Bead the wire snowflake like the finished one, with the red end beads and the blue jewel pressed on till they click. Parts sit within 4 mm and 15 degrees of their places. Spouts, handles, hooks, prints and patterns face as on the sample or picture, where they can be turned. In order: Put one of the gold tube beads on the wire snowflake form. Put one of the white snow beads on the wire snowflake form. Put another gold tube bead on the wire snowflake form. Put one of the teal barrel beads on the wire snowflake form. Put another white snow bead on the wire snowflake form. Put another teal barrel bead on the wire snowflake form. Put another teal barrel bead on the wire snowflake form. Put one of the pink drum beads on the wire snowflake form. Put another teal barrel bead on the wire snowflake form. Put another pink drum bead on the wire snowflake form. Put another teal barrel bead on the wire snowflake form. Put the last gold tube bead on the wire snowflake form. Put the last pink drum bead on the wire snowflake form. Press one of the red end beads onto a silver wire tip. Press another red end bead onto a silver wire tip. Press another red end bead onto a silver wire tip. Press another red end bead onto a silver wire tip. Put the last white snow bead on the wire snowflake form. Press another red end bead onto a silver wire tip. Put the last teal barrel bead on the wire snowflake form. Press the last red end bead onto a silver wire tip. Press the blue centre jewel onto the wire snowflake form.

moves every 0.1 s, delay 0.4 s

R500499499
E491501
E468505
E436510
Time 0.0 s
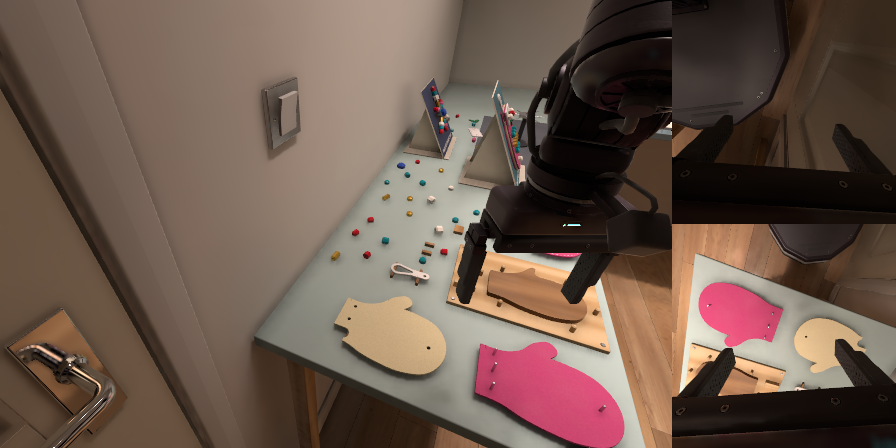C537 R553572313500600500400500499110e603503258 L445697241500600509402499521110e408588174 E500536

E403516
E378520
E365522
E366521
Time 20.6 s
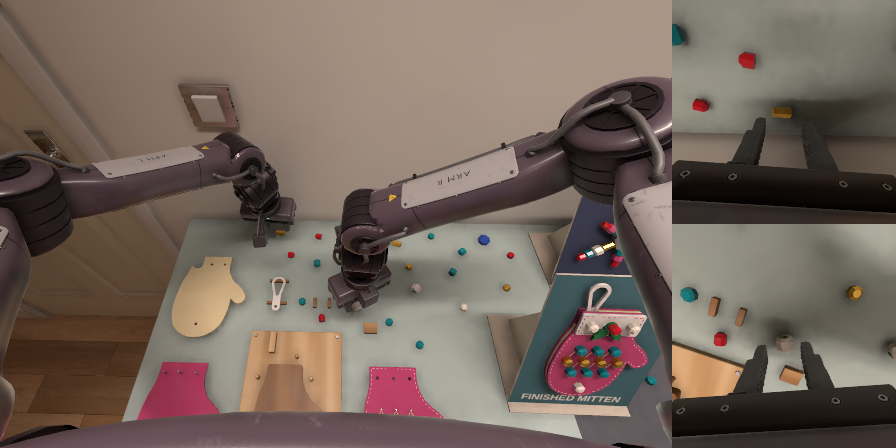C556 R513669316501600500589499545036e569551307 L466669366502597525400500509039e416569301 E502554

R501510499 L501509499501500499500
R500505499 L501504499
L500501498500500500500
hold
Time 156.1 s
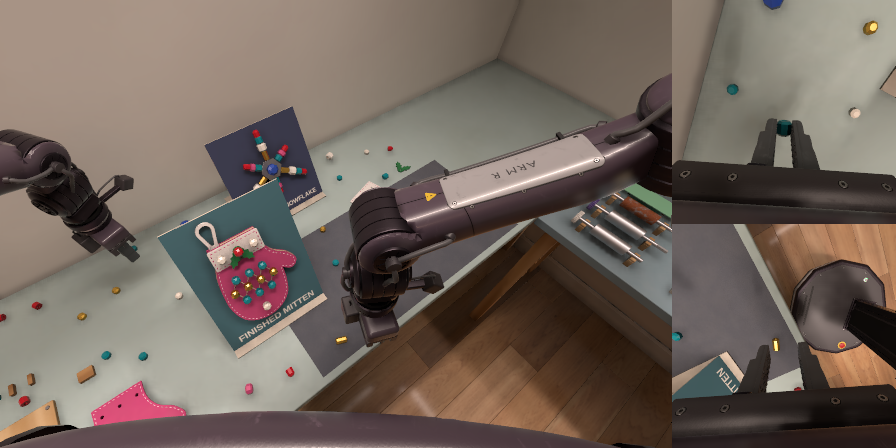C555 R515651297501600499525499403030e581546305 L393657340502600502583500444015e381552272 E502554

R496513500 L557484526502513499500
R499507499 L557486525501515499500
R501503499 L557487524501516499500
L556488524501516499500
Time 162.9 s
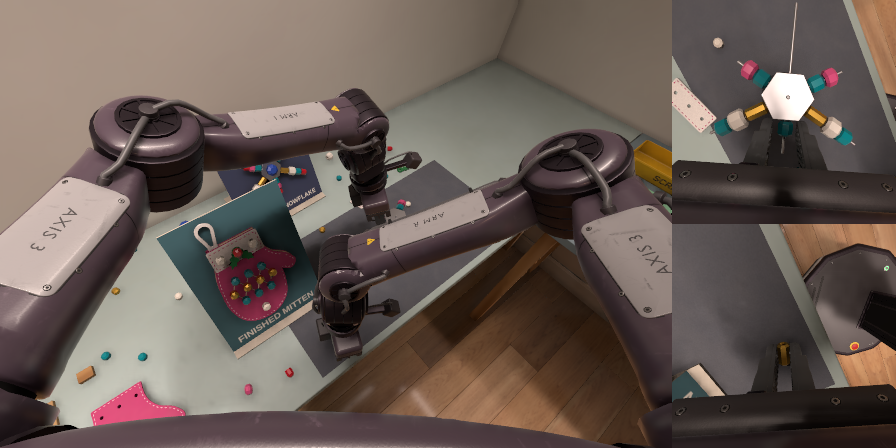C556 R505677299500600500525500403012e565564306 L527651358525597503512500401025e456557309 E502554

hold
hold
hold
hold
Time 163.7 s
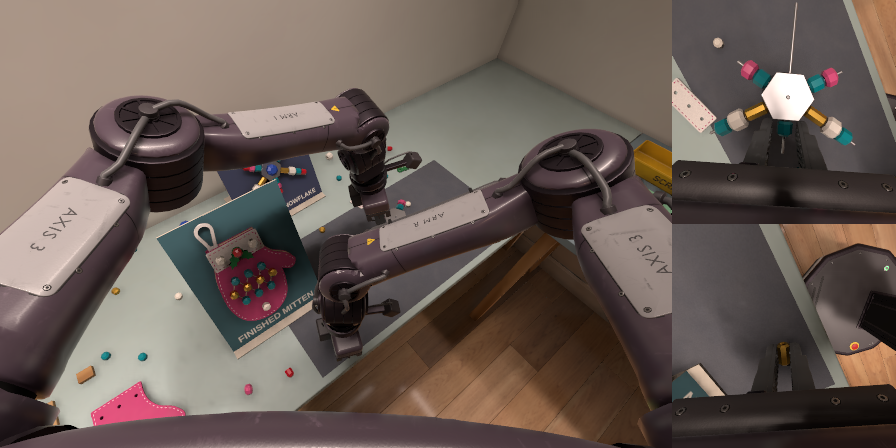C556 R505677299500600500525500403012e565564306 L527651358525597503512500401025e456557309 E502554

hold
hold
hold
hold
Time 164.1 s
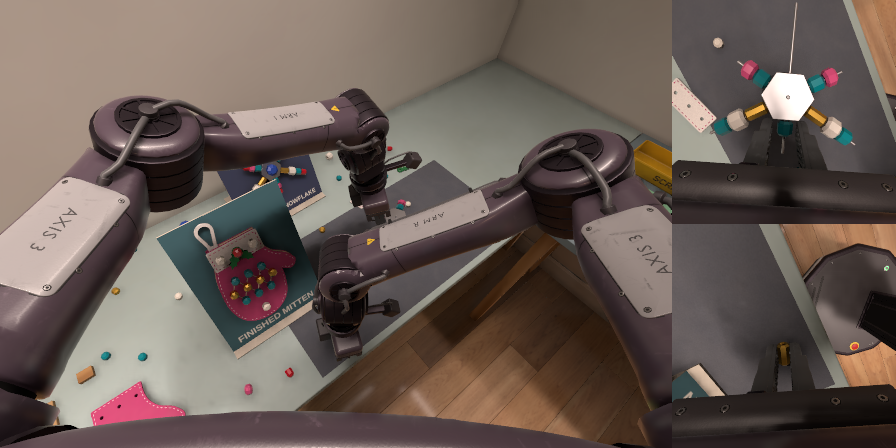C556 R505677299500600500525500403012e565564306 L527651358525597503512500401025e456557309 E502554

hold
hold
hold
hold
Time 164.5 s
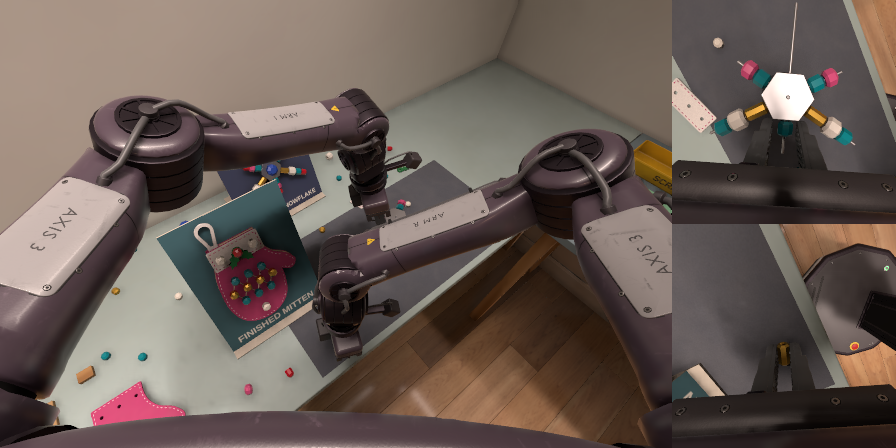C556 R505677299500600500525500403012e565564306 L527651358525597503512500401025e456557309 E502554

hold
hold
hold
hold
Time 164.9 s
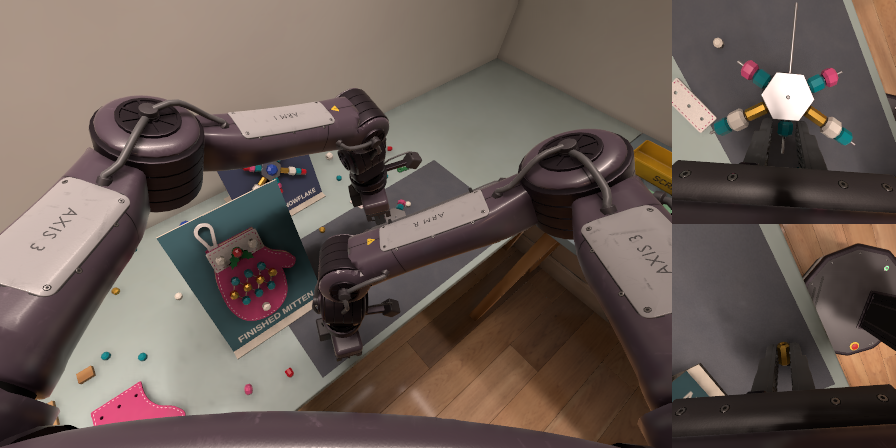C556 R505677299500600500525500403012e565564306 L527651358525597503512500401025e456557309 E502554

hold
hold
hold
hold
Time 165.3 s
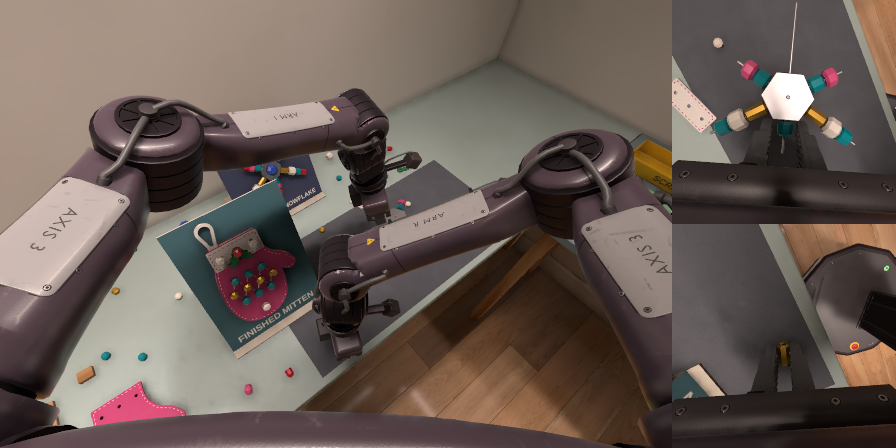C556 R505677299500600500525500403012e565564306 L527651358525597503512500401025e456557309 E502554

hold
hold
hold
L499496498
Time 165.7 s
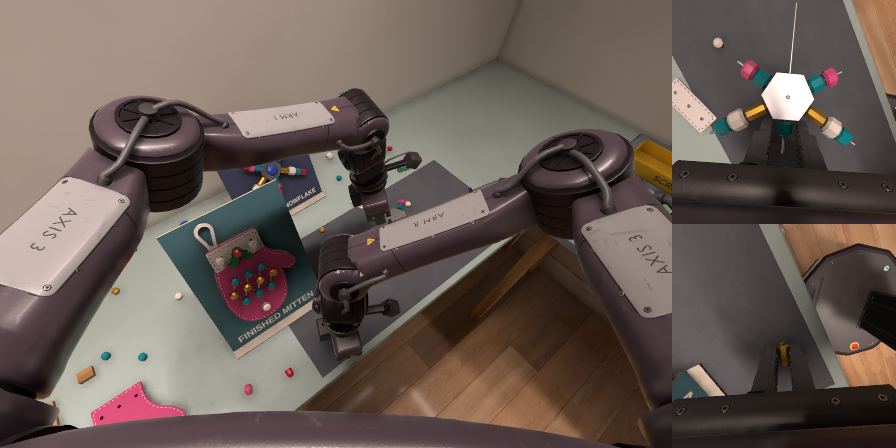C556 R505677299500600500525500403012e565564306 L527651358525597503512500401025e456557309 E502554

L496491499500500500500
L487485504500500502500
L477480507500500504509
L464474512500500505500
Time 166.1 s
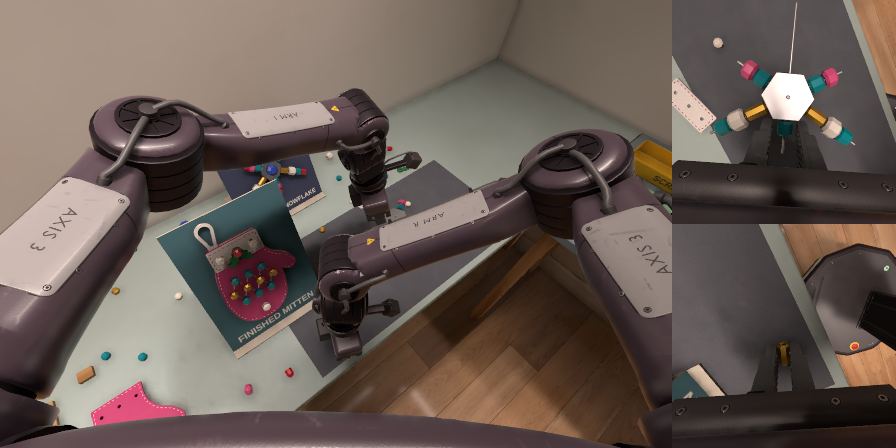C556 R505677299500600500525500403012e565564306 L527650358525597503512499401025e456557309 E502554

L453470515499500506500
L446470516499500507500
L443471516499501507500
L440473514499501507500
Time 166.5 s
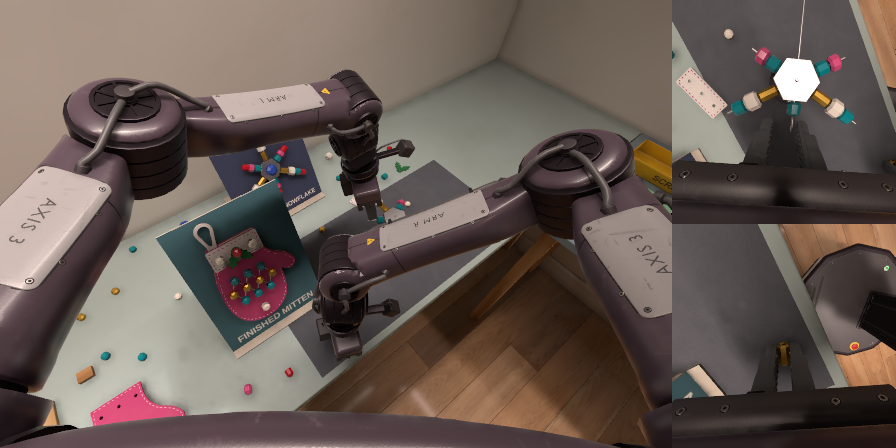C555 R504677299500600500525500403012e564564306 L519643360522598503512500401025e453553310 E502554

L439476511499501506500
L438480505500502504500
L436484500500503502500
L436490491500503500500
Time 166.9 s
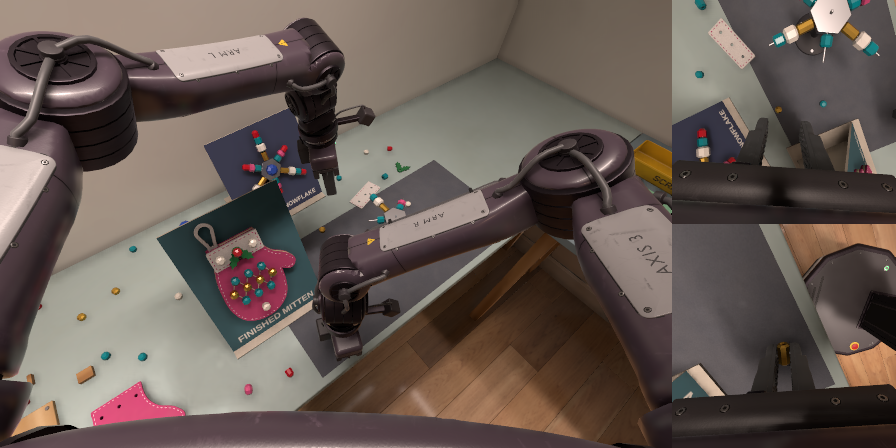C556 R505677299500600500525500403012e565564306 L496630368512599501511500401034e444544310 E502554

L437495483500503498500
L441500474500503497500
L446503466500502496500
L450504460500501496500
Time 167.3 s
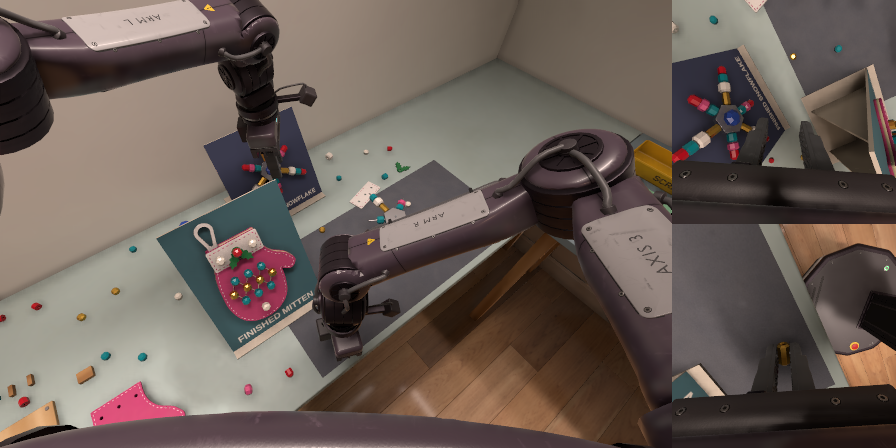C556 R504677298500600500525500403012e565564306 L468623370507600501508500400034e429536307 E502554

L454504455500499497500
L457505451500496499500e458505456
L461504448499495500500
L467505444499494501500
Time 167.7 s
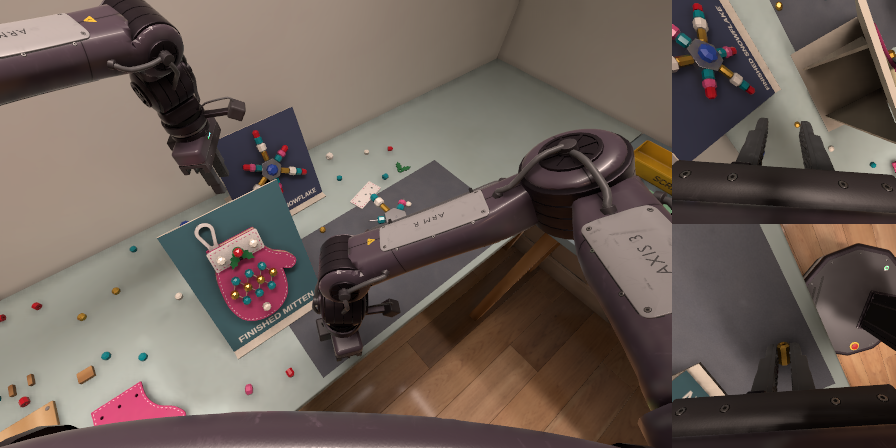C556 R505677298500600500525500403012e565564306 L443623358513599501504500400034e404535295 E502554

L474508441499492502500
L486513439499492501500
L498518439500492501500
L512525443500493500500
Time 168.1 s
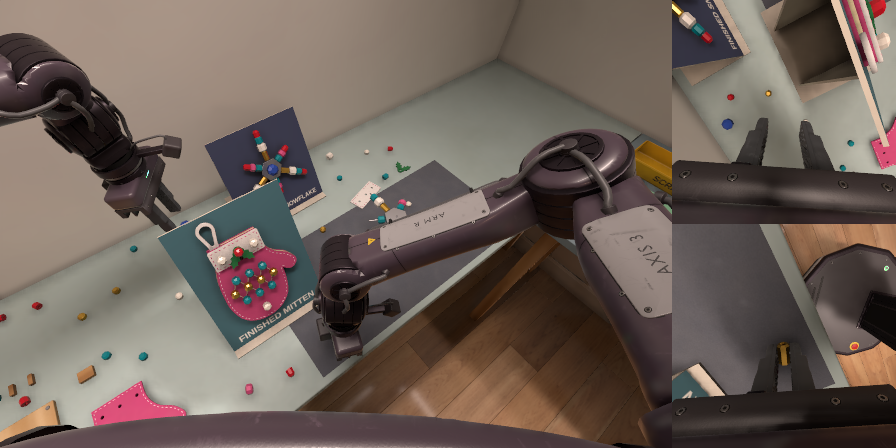C555 R505677299500600500525500403012e566564306 L424625336514599502510500400034e384538274 E502554

L525529448500495498500
L535532455500497497500
L541534461500498497500
L544535465501499496500
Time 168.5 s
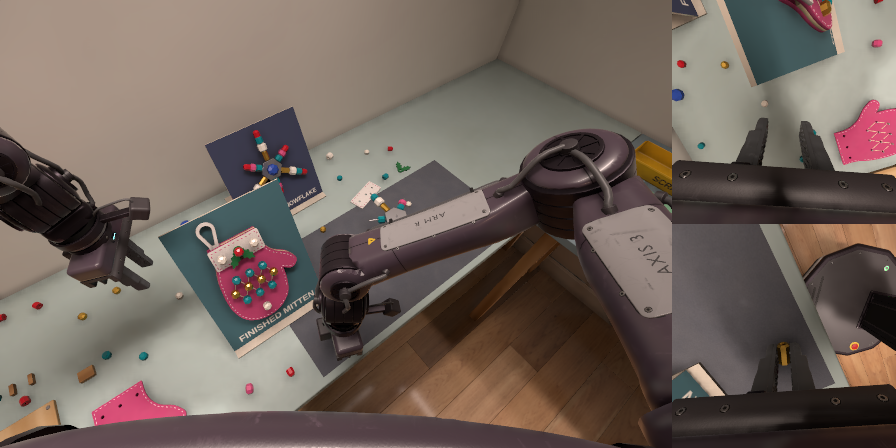C555 R505676299500600500525500403012e566564307 L420633310513599503522501402034e373548250 E502554

L545535468501500496500e503505522
L545535470501500496500e505512531
L544534472501500495500
L536528478501500496500
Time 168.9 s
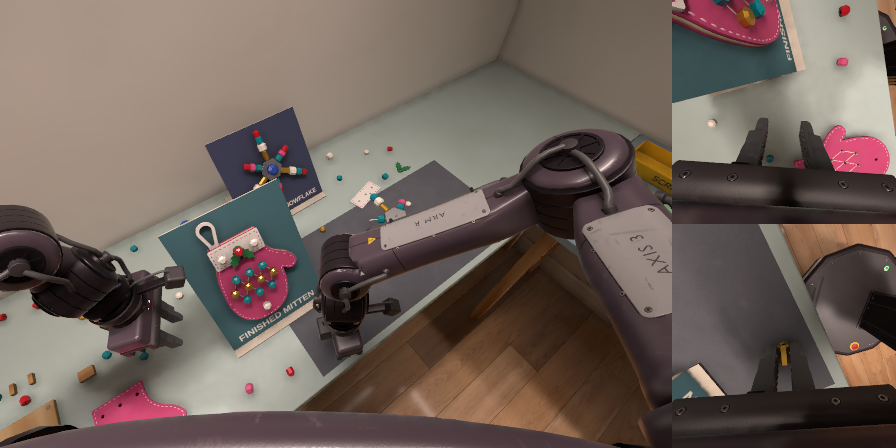C555 R505677299500600500525500403012e566564307 L435647292517599504526500403034e372552243 E502554

L527522483501501497500e509519520
L517514489
L508508493501500499500
L503504497
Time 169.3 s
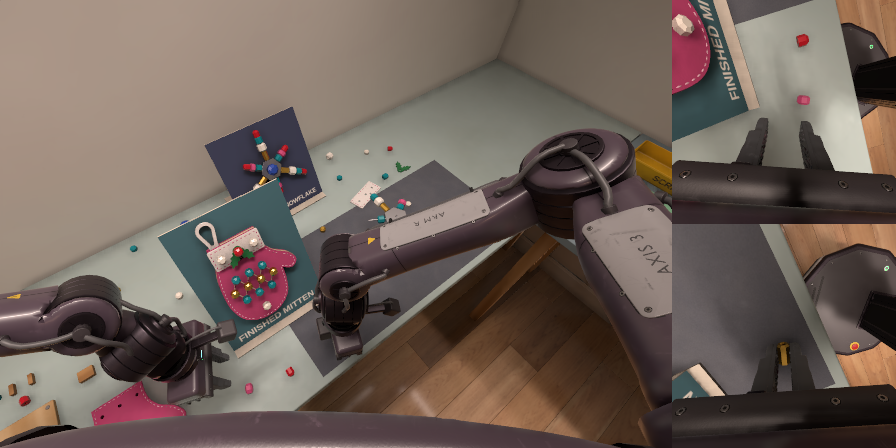C555 R505676299500600500525500403012e566564307 L454663279523597505526499404034e375557255 E502554

hold
hold
hold
hold
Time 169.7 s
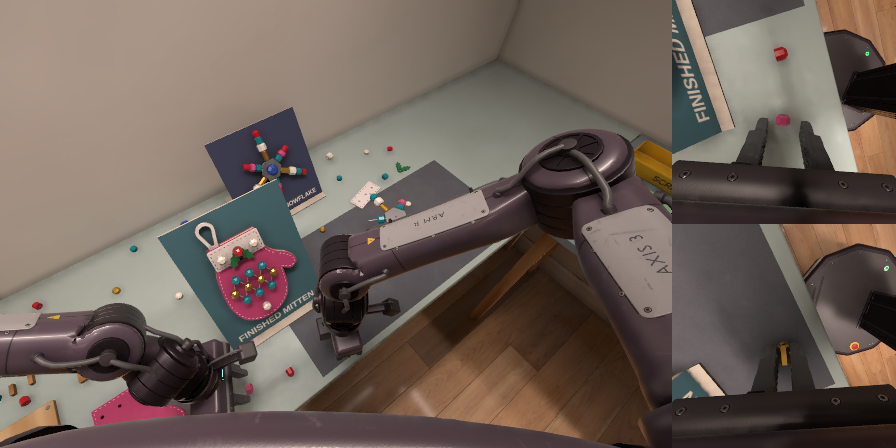C555 R505677299500600500525500403012e565564307 L460668275525597506526500403034e377563261 E502554

hold
L502499499
hold
hold
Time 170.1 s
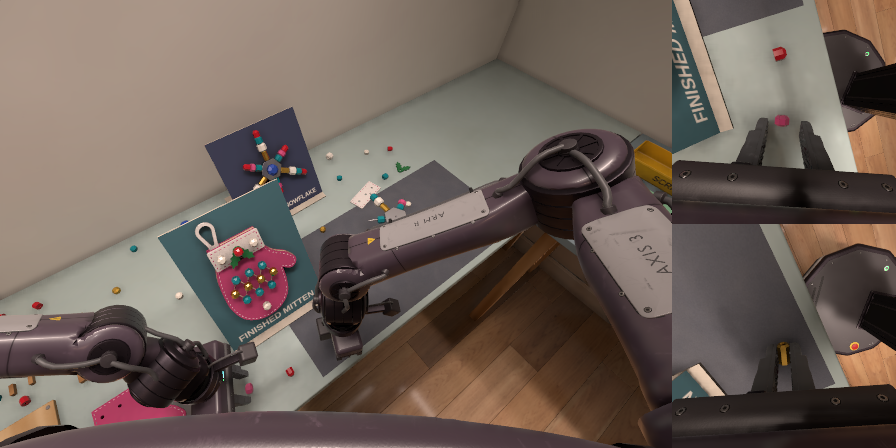C555 R505677299500600500525500403012e565564307 L460669275525597507526500403034e377563261 E502554

L501500500
hold
hold
hold
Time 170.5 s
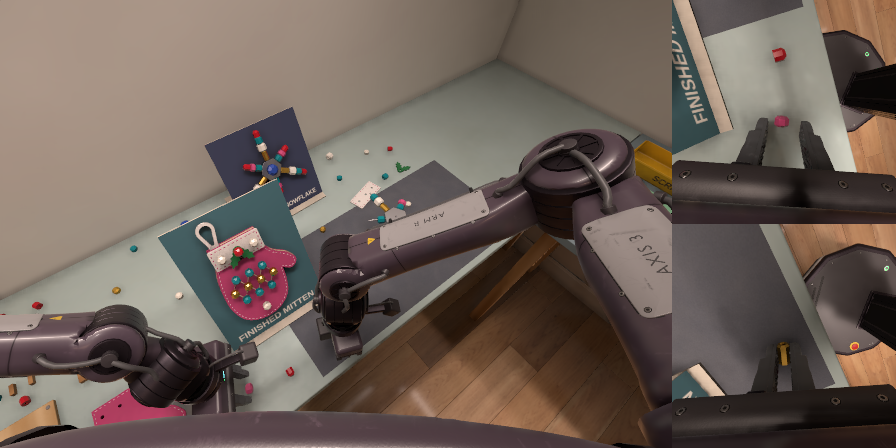C555 R505677299500600500525500403012e565564307 L461668275525597507526500403034e377563261 E502554

hold
R501492500
R503483502
R512473509
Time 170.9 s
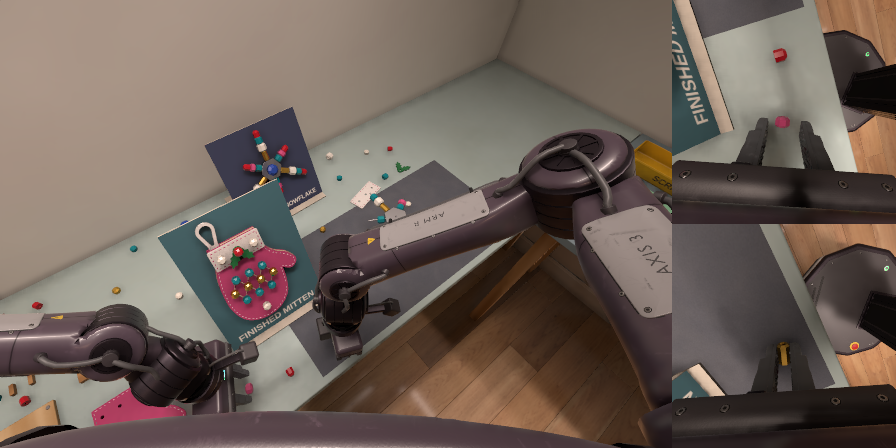C555 R505677299500600500525500403012e565564307 L461669275525597507526500403034e378563262 E502554

R521467518500501500500e523472500
R531467527500502500500
R538471533
R540475537500502500500
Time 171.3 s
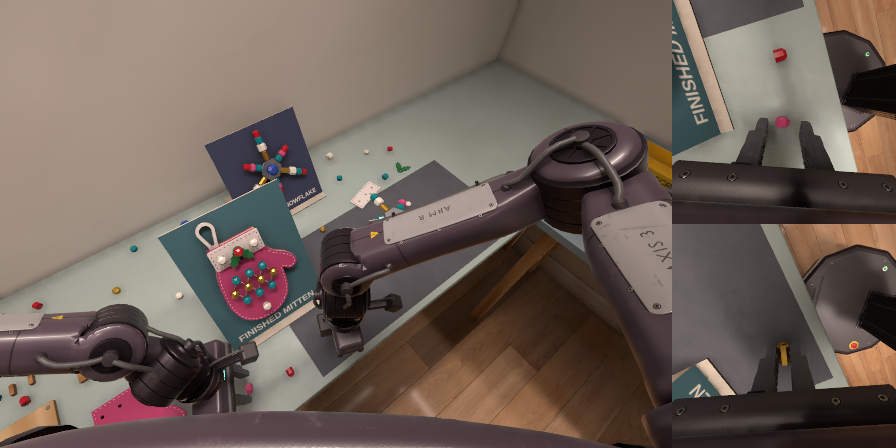C555 R506672300500600500525500403012e567562307 L461669275525597507526500403034e378563261 E502554

R541477538500503500500
R541479538500503500500
R542480539500502500500e520483489
R542482539500502500500
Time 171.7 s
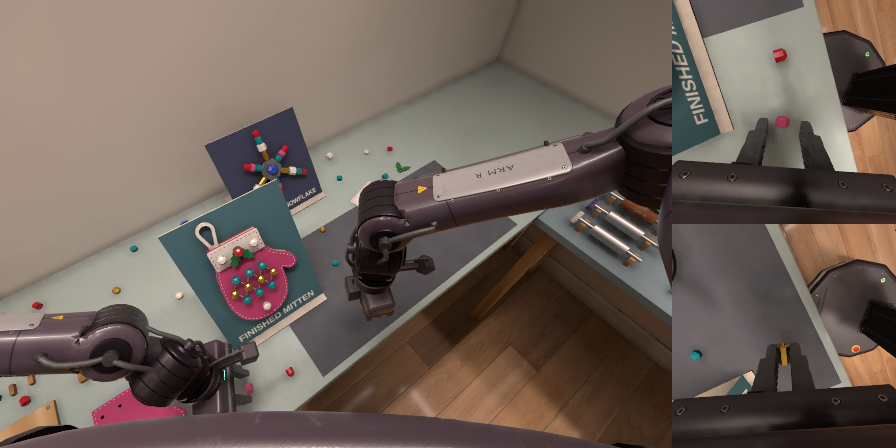C555 R520658313500600500523500403012e580550305 L461669275525597507526500403034e377563262 E502554

R542483539500503499500
R542485540500503499500
R541488541500502500500
R538492540501502500500
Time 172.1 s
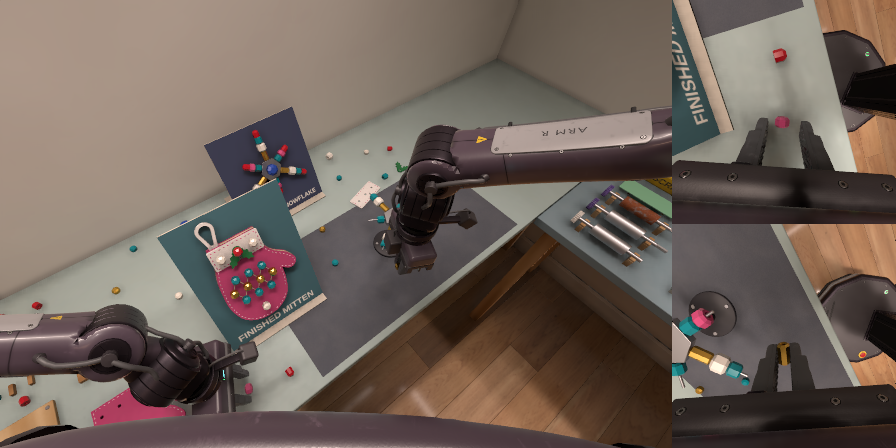C555 R537649331499600500519500402012e592542300 L460668275525597507526500403034e377563261 E502554

R532497537501502500500
R523504531
R515510523501501499500
R505514514
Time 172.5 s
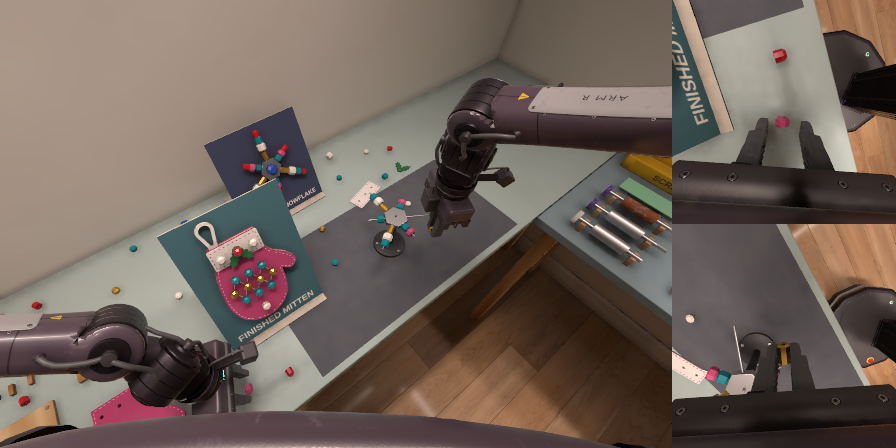C555 R555643349499600499515499401012e597539297 L460668275525597507526500403034e377563261 E502554

R498515506
R496511501
R497507499
hold
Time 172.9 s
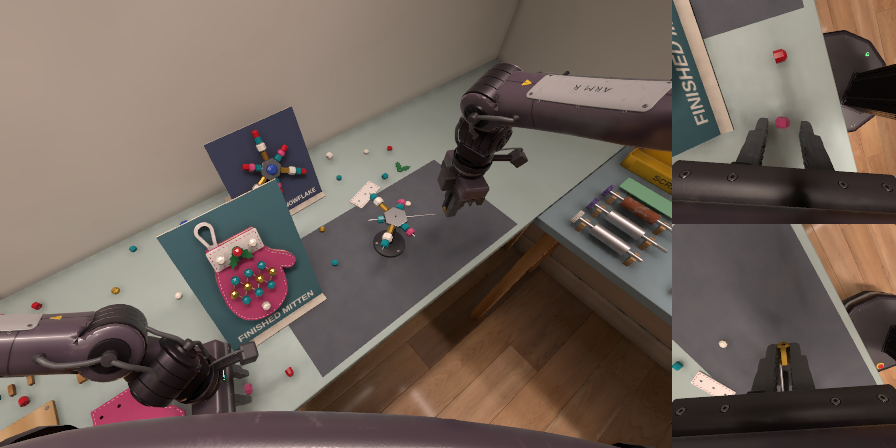C555 R564646362500600500513500401012e592542300 L460668275525597507526500403034e377563261 E502554

hold
R500499499
hold
hold
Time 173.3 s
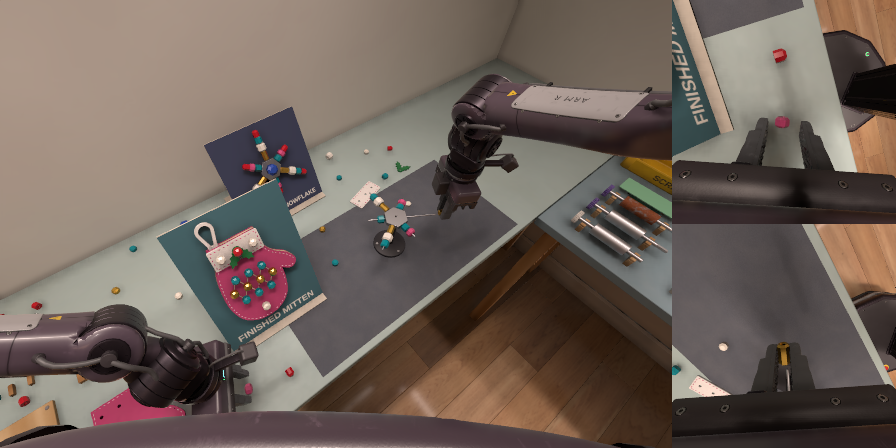C555 R563651363500600500513500401012e589546301 L460668275525597507526500403034e377563261 E502554

hold
hold
hold
hold
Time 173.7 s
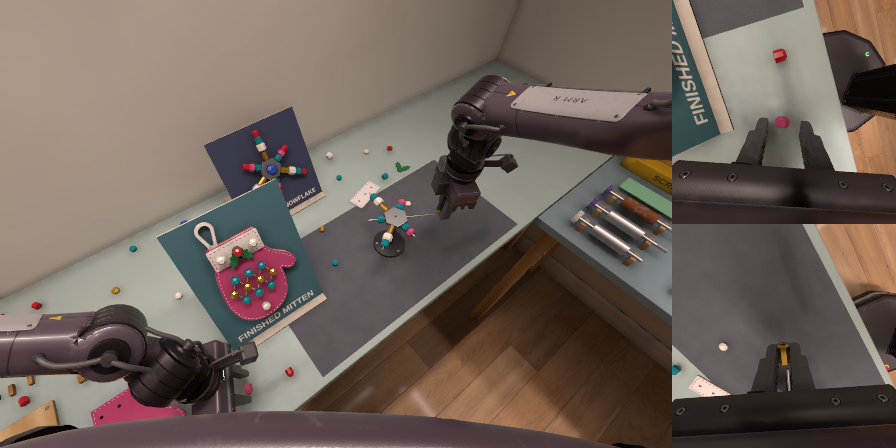C555 R563650363500600500513500401012e589546301 L460668275525597507526500403034e377563261 E502554

hold
hold
hold
hold
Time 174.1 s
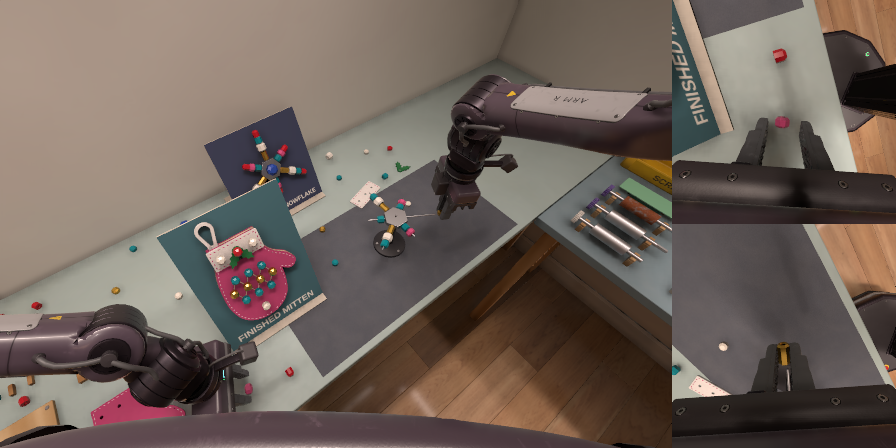C555 R562650363500600500513500401012e589546301 L460668275525597507526500403034e377563261 E502554

hold
hold
hold
hold
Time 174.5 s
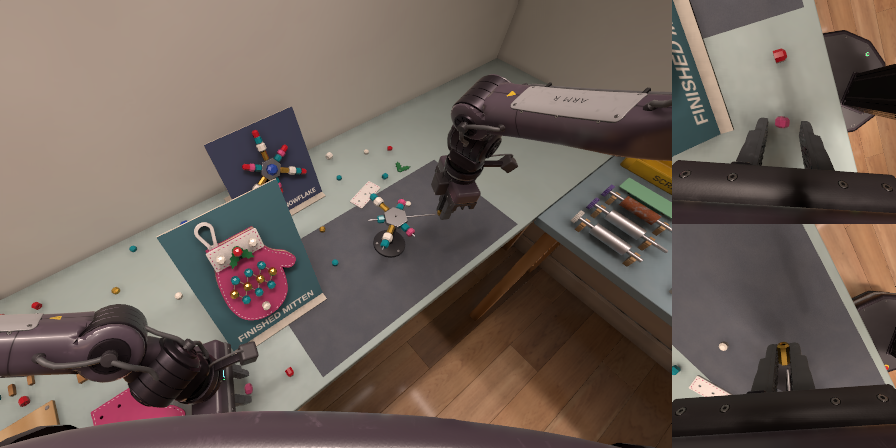C555 R563650363500600500513500401012e589546301 L460668275525597507526500403034e377563261 E502554

R499499497500501501500 L500504499
R498499496 L500509500500501500500
R497499497 L500513500
R497499498 L500515499
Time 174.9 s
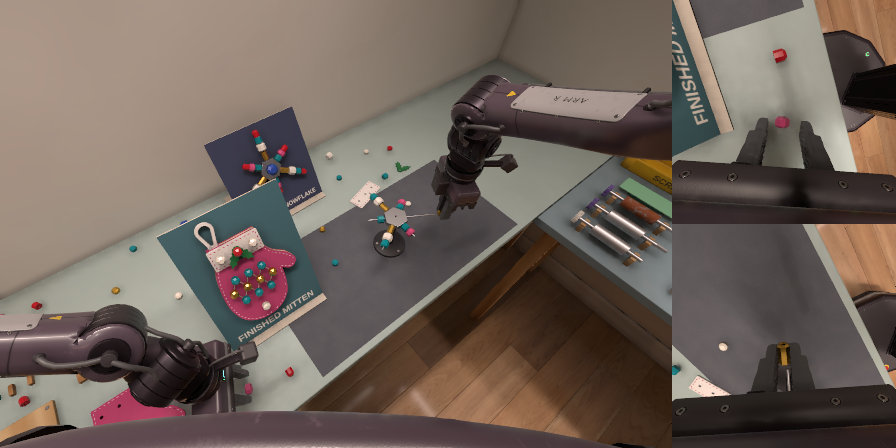C555 R563650363500600500513500401012e589546301 L460668275525597507526500403034e377563261 E502554

R496500498 L500511499
R496500498 L500506500
R495499498 L500503499
R493499498 L500501499500500500466
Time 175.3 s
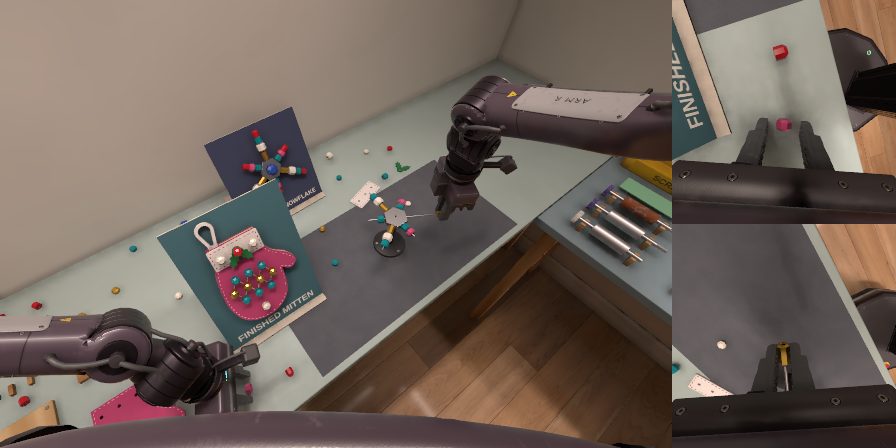C555 R561650362499600500512500401012e590546301 L460673275525597506525500403034e378565262 E502554

R489499497
R487499497
R484500497
R483500496
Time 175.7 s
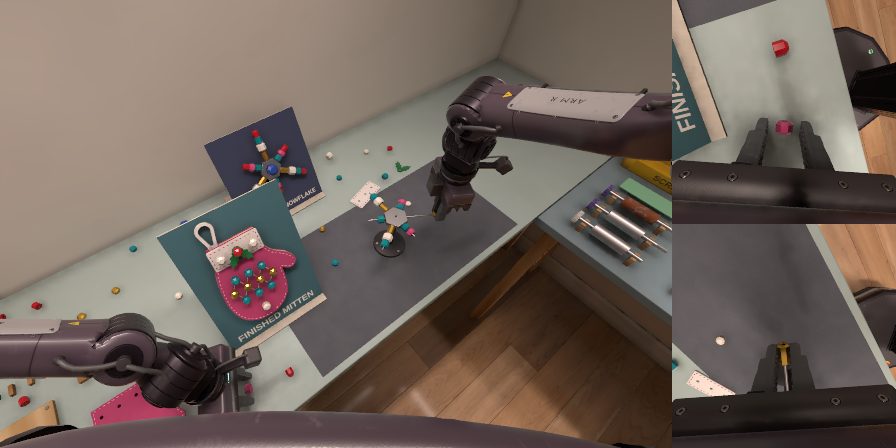C555 R559650362499600500512500401012e589546302 L460676275525597506525500403034e379566264 E502554

R483499496 L501499499
R484499497
R487499497
R489499497
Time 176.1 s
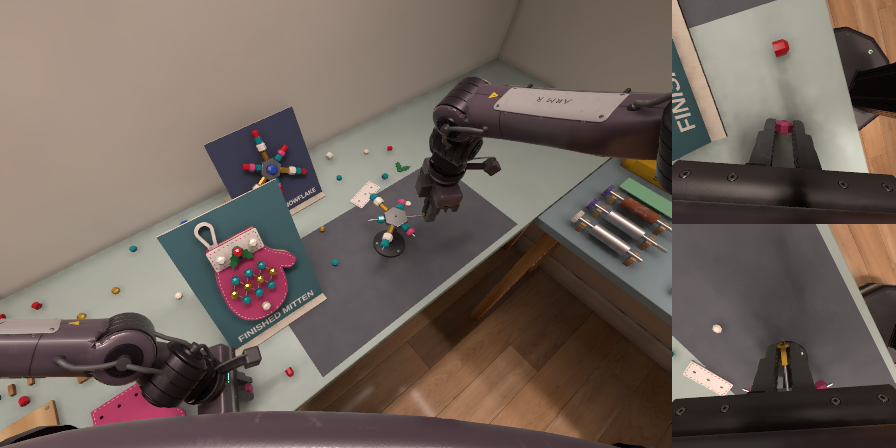C555 R553651361499600500513500401012e587546303 L460676275525597506525500403017e379566264 E502554

R493499498
R496499499500500500510
hold
hold
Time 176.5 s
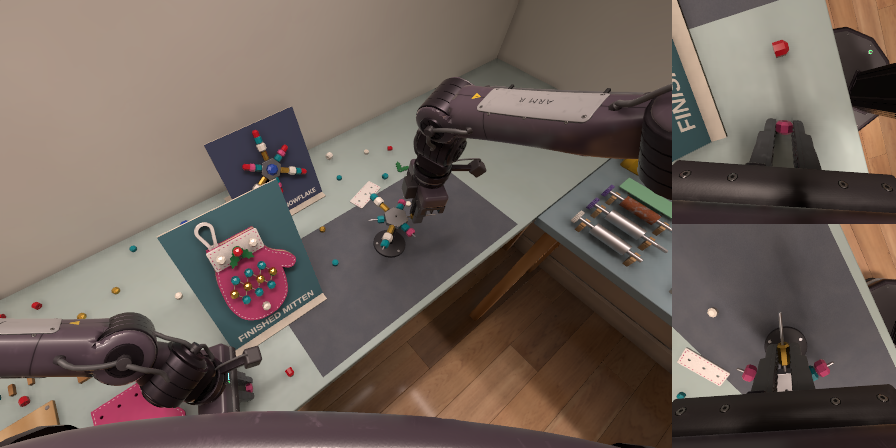C555 R546650360499600500512500401012e583547304 L460676275525597506525500403017e379566264 E502554

hold
hold
hold
hold
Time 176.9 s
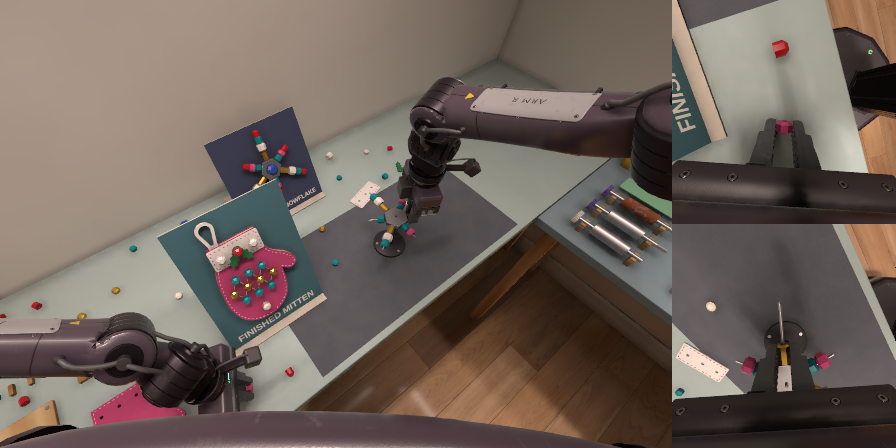C555 R544650360500600500513500401012e582547304 L460676275525597506525500403017e379566264 E502554

hold
hold
hold
hold
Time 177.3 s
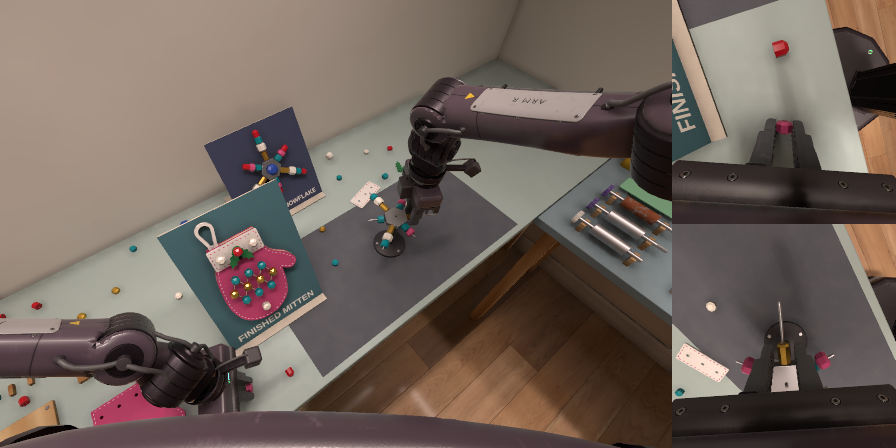C555 R544650360500600500513500401022e582547304 L460676275525597506525500403017e379566264 E502554

hold
hold
hold
hold
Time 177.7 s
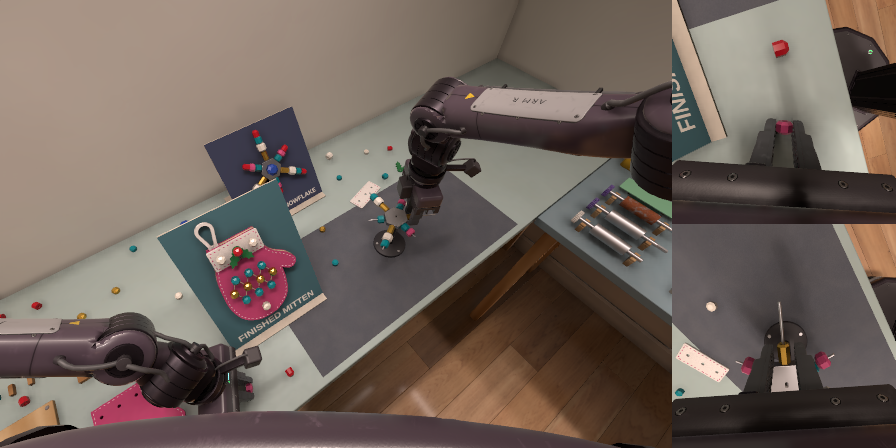C555 R544650360499600500513500401022e582547304 L460676275525597506525500403017e379566264 E502554

hold
hold
hold
hold
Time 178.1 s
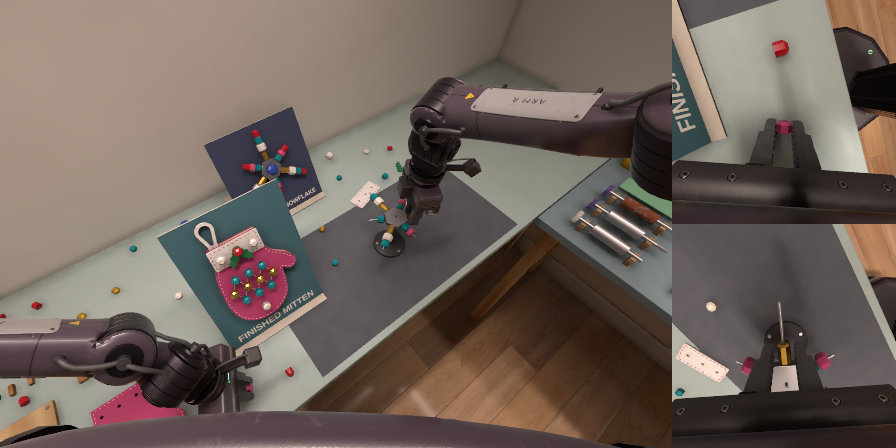C555 R544650360500600500513500401022e582547304 L460676275525597506525500403017e379566264 E502554

hold
hold
hold
hold
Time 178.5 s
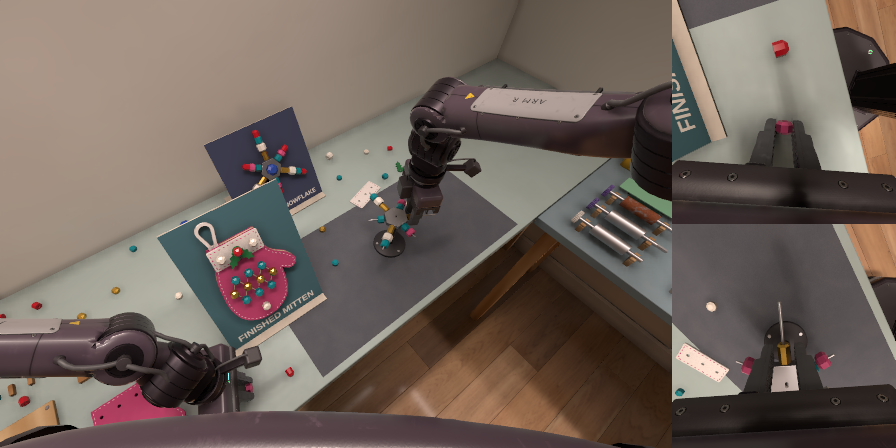C555 R544650360500600500513500401022e582547304 L460676275525597506525500403017e379566264 E502554

hold
hold
hold
hold
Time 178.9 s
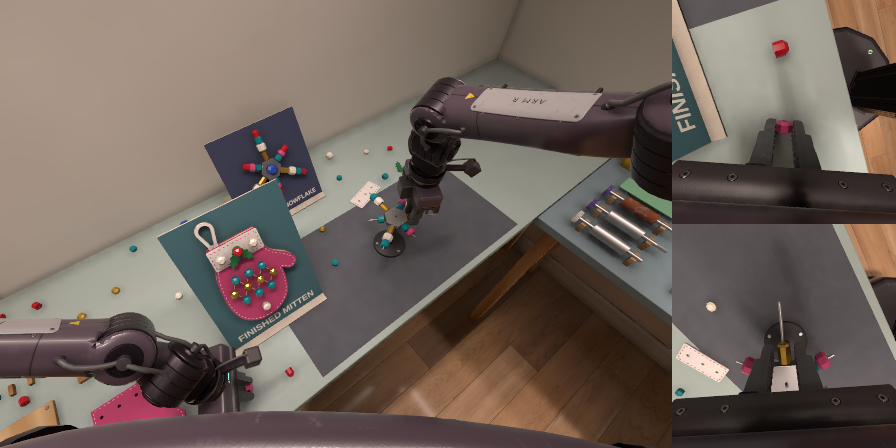C555 R544650360500600500513500401022e582547304 L460676275525597506525500403017e379566264 E502554

hold
hold
hold
hold
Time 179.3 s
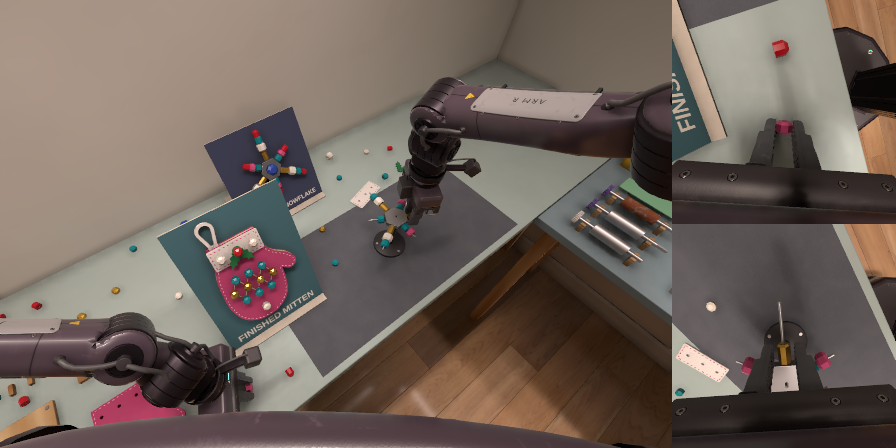C555 R544650360500600500513500401022e582547304 L460676275525597506525500403017e379566264 E502554

hold
hold
hold
hold
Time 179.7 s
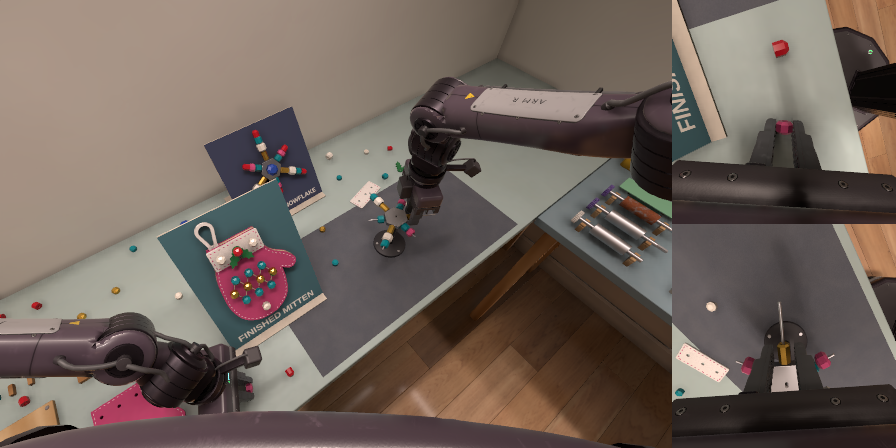C555 R544650360500600500513500401022e582547304 L460676275525597506525500403017e379566264 E502554

hold
hold
hold
hold
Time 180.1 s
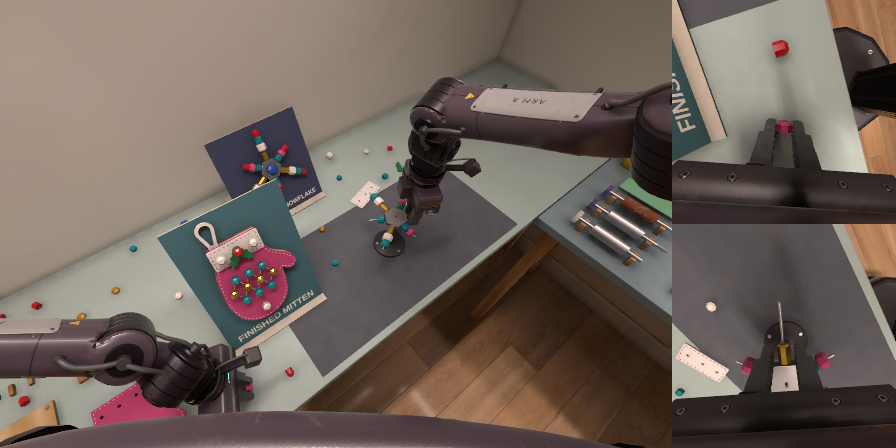C555 R544650360500600500513500401022e582547304 L460676275525597506525500403017e379566264 E502554

hold
hold
hold
hold
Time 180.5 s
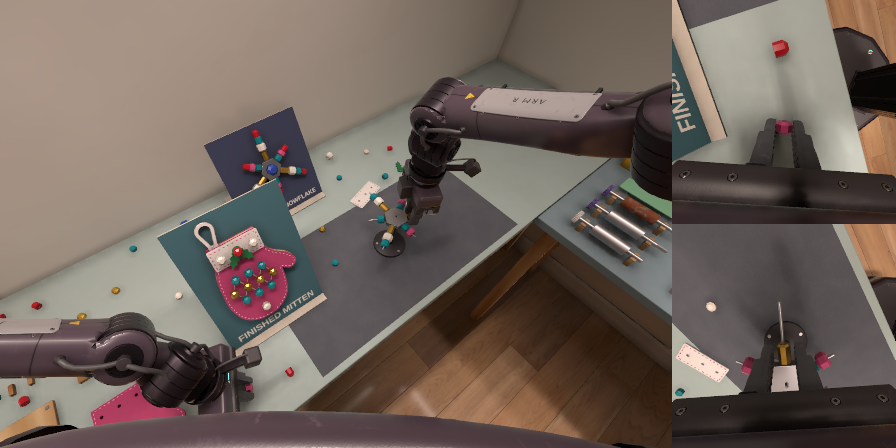C555 R544650360500600500513500401022e582547304 L460676275525597506525500403017e379566264 E502554

hold
hold
hold
hold
